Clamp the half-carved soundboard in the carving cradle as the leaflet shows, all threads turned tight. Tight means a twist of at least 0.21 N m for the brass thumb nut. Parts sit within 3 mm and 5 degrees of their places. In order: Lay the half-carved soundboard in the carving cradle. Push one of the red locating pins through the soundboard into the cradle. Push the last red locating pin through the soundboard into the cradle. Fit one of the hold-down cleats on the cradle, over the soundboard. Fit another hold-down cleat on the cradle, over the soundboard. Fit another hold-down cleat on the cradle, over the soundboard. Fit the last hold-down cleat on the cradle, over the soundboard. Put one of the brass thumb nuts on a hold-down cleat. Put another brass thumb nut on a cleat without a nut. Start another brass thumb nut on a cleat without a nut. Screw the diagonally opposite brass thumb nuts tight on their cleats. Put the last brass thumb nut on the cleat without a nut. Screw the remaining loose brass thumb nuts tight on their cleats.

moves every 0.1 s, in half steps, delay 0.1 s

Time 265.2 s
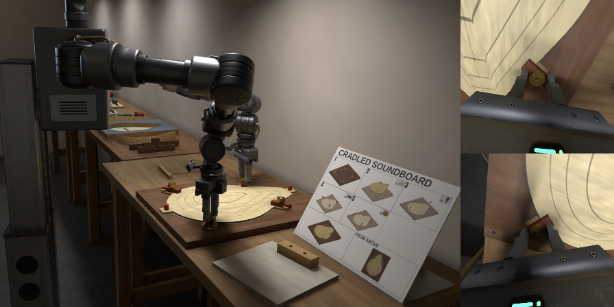C515 R487637573500600500538500592038e501528528 L515637669500600500448500585038e462550688

hold
hold
R500500500500500500462 L500500500500500500462
hold
hold
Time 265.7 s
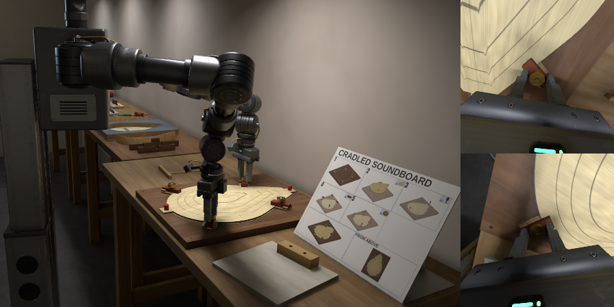C515 R487637573500600500532500595038e501527528 L516637669500600500442500581038e462550687

hold
hold
hold
hold
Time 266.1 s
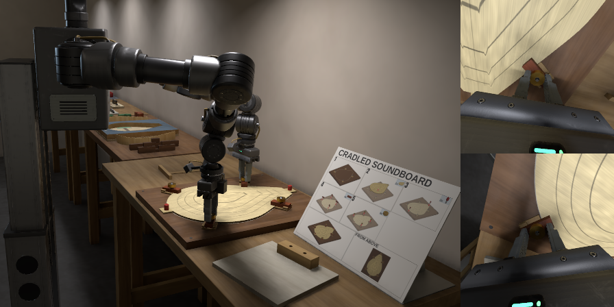C515 R487637573500600500532500595038e501527528 L516637669500600500442500581027e462550687

hold
R498498499500508500500 L500500500500508500500
R498498499500546500500 L500500500500546500500
R500498500500588500500 L500500500500590500500
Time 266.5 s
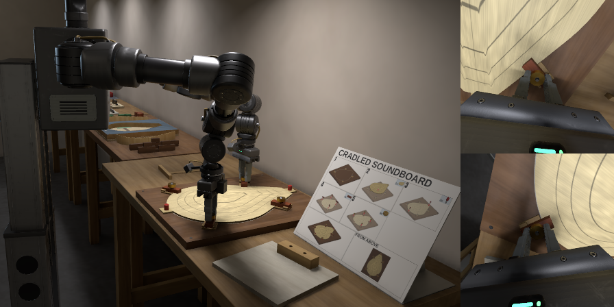C515 R487637573500600500533500594027e501527528 L516637669500600500443500582027e462550687

R500498500500614500500 L500500500500614500500
R500498500500620500500 L500500500500620500500
R500498500500620500500 L500500500500620500500
R500498500500620500500 L500500500500622500500
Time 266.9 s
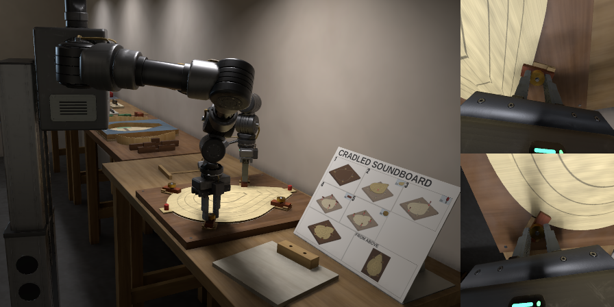C515 R487637573500600500586500552027e500531526 L516637669500600500509500600027e462547688

R500498500500620500500 L500500500500620500500e504472502
R500498500500620500500 L500500500500620500500
R500498500500620500500e497512490 L500500500501620498500
R500498500500618500500 L500500500501620498500
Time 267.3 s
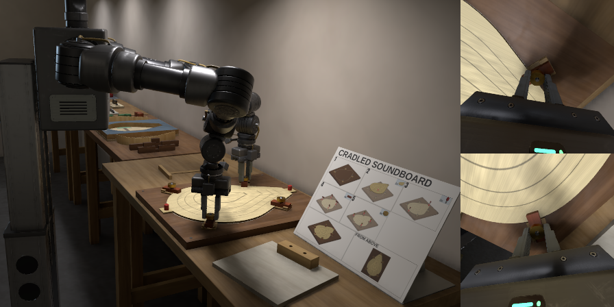C515 R487637573500600500596500471027e499535523 L516637669500600500580500560027e464542688

R500498500500618500500 L500500500503620499500
R500498500500620500500 L500498500503620499500
R500498500500622500500e497512492 L500498500501622498500
R500498500500620500500 L500498500500620500500
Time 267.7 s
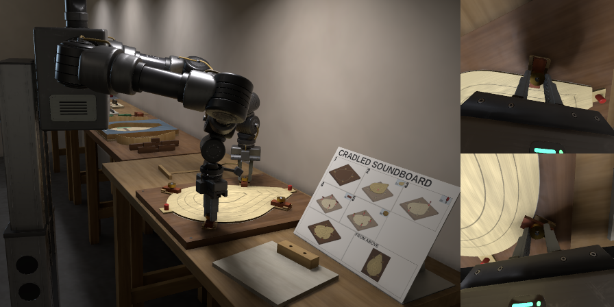C515 R487637573500600500545500411027e499539521 L516637669500600500598500481027e465538687

R500498500500620500500 L500498500500620500500
R500498500500620500500 L500498500501620498500e502490501
R500498500500620500500 L500498500501620498500e500500504
R500498500500620500500 L500498500501622498500e500502504
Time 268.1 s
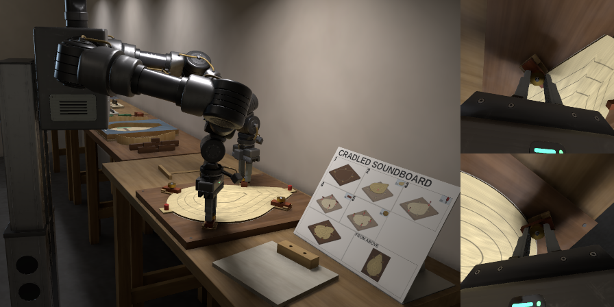C515 R487637573500600500464500407027e498542519 L516637669500600500552500415027e466534686

R500498500500622500500e503492503 L500498500500622500500e499500497
R498498499500622500500 L500498500500620500500e498498499
R497498501500624500500 L498498499500622500500e500498500
R499498502500624500500 L497498501500626500500e498500504
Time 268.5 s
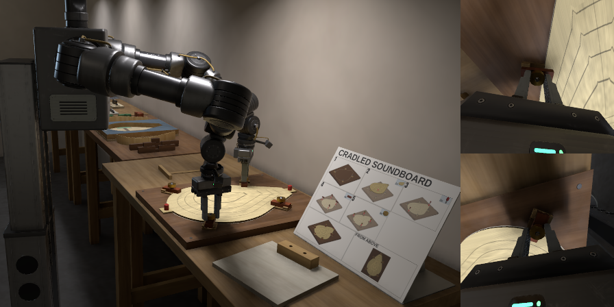C515 R487637573500600500408500461030e498542519 L516637669500600500474500403028e466534686

R500498500500624500500e502494505 L500498500500626500500e498498499
R499500497500622500500e504488506 L500500500500624500500e499498497
R498500499500622500500 L500500500501624498500e502496501
R500500500500614500500 L500500500500616500500
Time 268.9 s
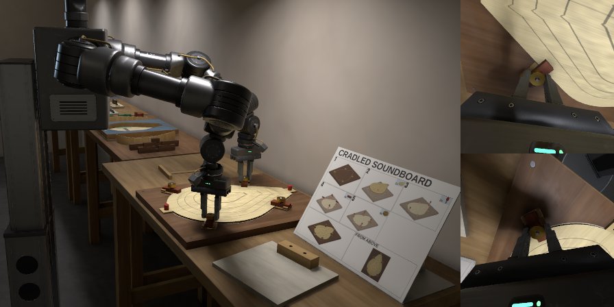C515 R487637573500600500410500543030e498542519 L516637669500600500411500455029e466534686

R500500500499576502500 L500500500500576500500
L498498499500534500500
hold
hold
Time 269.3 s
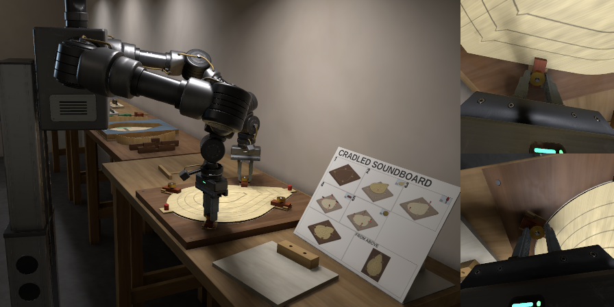C515 R487637573500600500443500582028e497544519 L516637669500600500400500508028e466532685

R500500500501504498528 L500500500500500500528
hold
R500500500500502500500
hold
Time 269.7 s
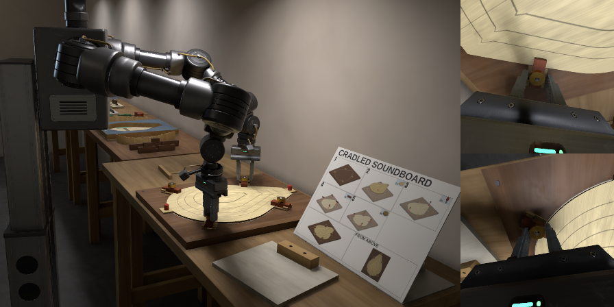C515 R487637573500600500444500583038e497544519 L516637669500600500400500509043e466532685

hold
hold
R498496499 L498496499
R498480499 L498480499
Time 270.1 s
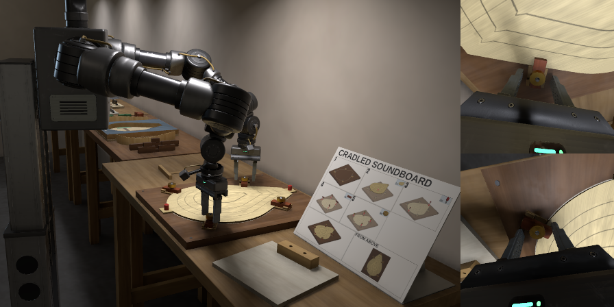C515 R487637573500600500444500583056e497544519 L516637669500600500400500509056e466532685

R500460500e509458499 L499460502500498500500
R505440498501498498500e511432500 L497438507501496498500e493458532
R514430493502492496500e508430490 L491428516502492496500
R526434485503482493500e501442470 L485434533499482491500
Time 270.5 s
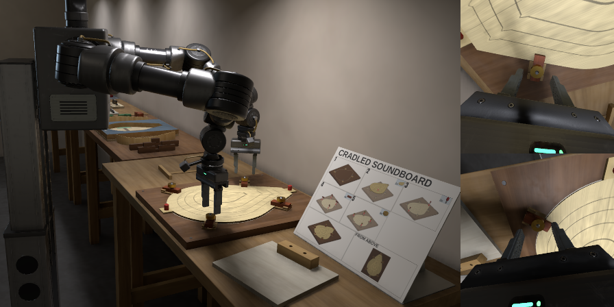C515 R488628573501600501444500583056e499536519 L515628669501600500400501507056e466527688

R538446475505472487500e494454456 L478448547499472487500
R546462471504468484500 L475462555498468484500
R549470470504466484500 L475468555498468484500
R550472468502466484500 L475472557496466483500
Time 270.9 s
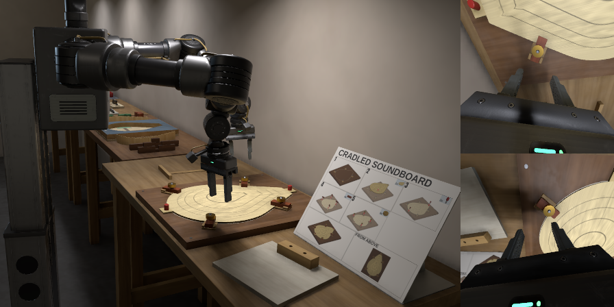C515 R496618568509600504429503571056e498526511 L511618679511599501401511489056e459519704

R549472470503468482500 L475472557496466483500
R547472470503468482500 L475472557496468483500
R546472471501468483500 L475472555493470484500
R543474474500472485500 L478474549493472486500
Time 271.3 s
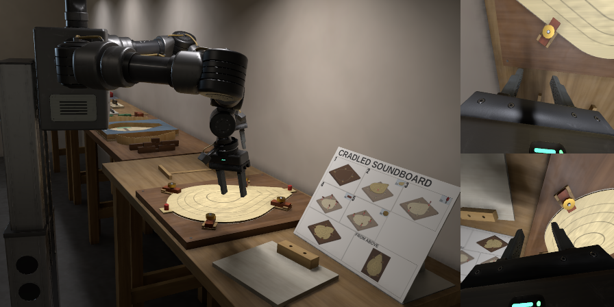C515 R506613562519598509416511553056e495523500 L506612690522597502408521466056e449516719

R538478477500476485500 L479478546495474487500
R532482481501480487500 L485482537496480490500
R523486486499486491500 L489486526497486492500
R512492492500492496500 L493492512497492497500
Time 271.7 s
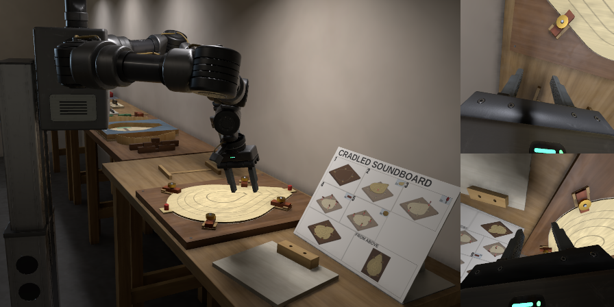C515 R513608557526596513410519538056e491521492 L503608698530595502417527451056e439515730

hold
hold
hold
hold
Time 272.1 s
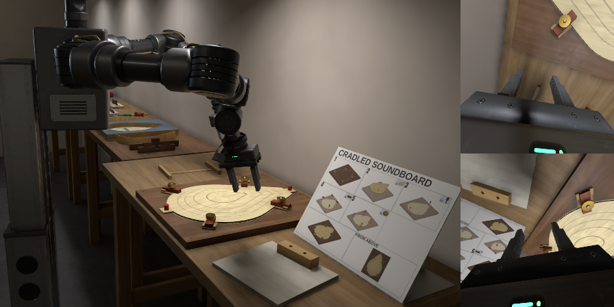C515 R514608557527595514409521536056e490521490 L502608699531595502419527449056e437514732

L500500500
hold
hold
hold
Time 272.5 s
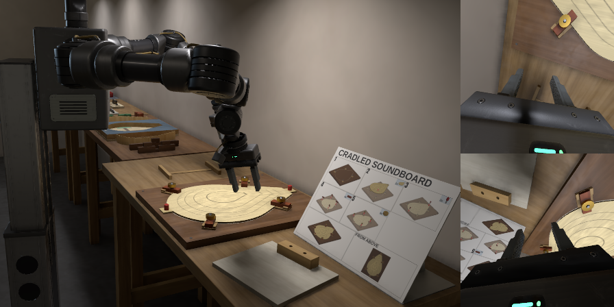C515 R514608557527595514409521536056e490521491 L502608699531595502419527449056e437514732

hold
hold
hold
hold
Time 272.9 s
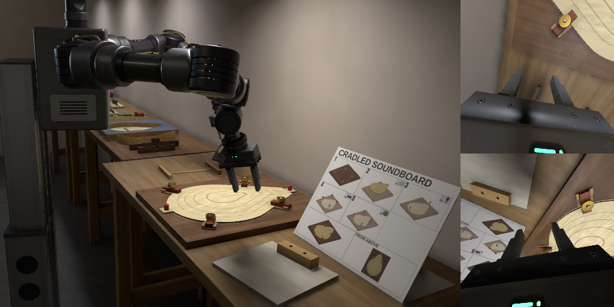C515 R514608557527595514409521536056e490521491 L502608699531595502419527449056e437514732

done
